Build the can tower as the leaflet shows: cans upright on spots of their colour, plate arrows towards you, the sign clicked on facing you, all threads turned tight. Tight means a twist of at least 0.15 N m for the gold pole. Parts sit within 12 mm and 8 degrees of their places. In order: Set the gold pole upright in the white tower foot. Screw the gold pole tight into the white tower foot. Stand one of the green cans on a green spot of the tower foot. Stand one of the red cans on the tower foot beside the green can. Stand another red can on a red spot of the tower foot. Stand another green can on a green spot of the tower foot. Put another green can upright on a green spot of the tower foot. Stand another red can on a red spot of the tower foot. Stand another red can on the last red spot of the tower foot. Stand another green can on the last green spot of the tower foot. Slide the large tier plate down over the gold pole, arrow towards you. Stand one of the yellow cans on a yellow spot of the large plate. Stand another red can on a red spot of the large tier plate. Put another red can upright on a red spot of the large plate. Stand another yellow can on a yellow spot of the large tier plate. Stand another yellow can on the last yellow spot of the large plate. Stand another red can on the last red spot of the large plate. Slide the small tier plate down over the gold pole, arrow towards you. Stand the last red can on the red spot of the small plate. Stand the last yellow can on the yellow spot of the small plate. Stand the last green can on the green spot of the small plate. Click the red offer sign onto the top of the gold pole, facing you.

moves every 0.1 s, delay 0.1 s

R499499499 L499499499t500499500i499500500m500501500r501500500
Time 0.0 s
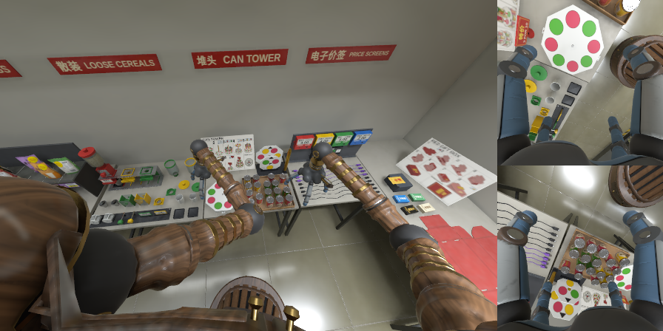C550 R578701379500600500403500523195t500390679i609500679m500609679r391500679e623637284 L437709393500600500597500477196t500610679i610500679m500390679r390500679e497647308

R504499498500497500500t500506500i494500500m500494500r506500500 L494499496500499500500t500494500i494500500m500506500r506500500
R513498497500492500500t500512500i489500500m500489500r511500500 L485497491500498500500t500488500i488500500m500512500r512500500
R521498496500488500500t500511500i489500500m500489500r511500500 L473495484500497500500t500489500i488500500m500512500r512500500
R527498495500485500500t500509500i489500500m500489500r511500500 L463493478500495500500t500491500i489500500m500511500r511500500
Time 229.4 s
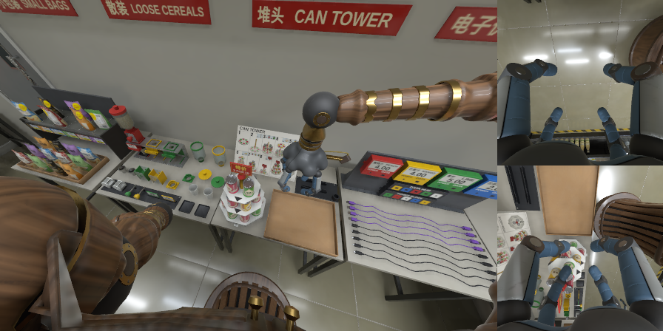C550 R540624333501600497415499447059t500461678i540500679m500540679r461500679e635532300 L310727285500600500589500545120t500570679i569500679m500431679r431500679e409656314

hold
hold
hold
hold
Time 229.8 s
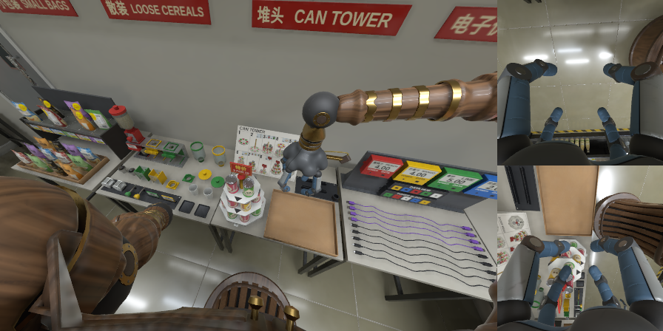C550 R540624333501600497415499447059t500461678i540500679m500540679r461500679e635532301 L310727285500600500589500545120t500570679i569500679m500431679r431500679e409656314

hold
hold
hold
hold
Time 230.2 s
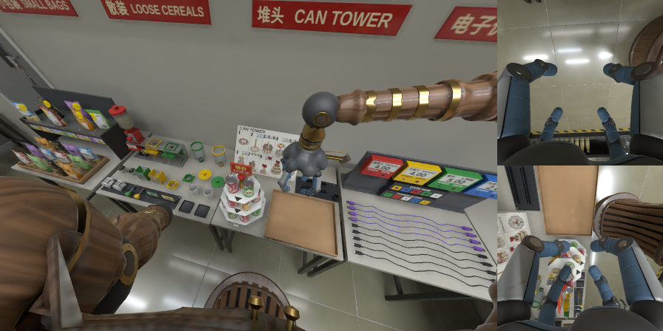C550 R540624333501600497415499447059t500461678i540500679m500540679r461500679e635532301 L310727285500600500589500545120t500570679i569500679m500431679r431500679e409656314

done
